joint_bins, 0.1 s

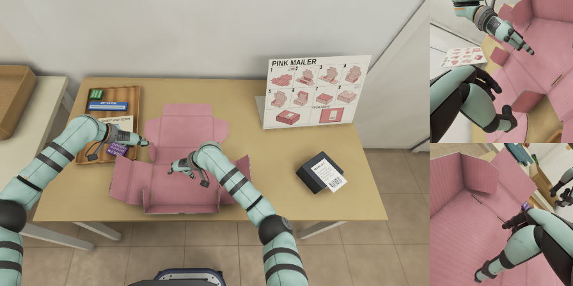R joints 51 18 -38 73 89 -80 -19, 516 6 59, 1 3 -100, 16 99 3, 55, tips 13 -7 104, 13 85 105, 5 37 62. L joints 61 45 -48 68 120 -70 -52, 597 159 132, 24 -7 -97, -5 100 -9, 15, tips 14 -20 90, 14 -59 92, 5 -37 62. Torso joints 282. Base. Camera 178 -86 897, 49 -4 -87, -1 -100 4

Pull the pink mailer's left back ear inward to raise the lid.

128 131 128 135 130 125 134 175 128 128 128 128 128 128 128 128 128 134 118 126 116 116 134 119 48 128 128 128 128 128 128 128 128 128 128 128 128 128
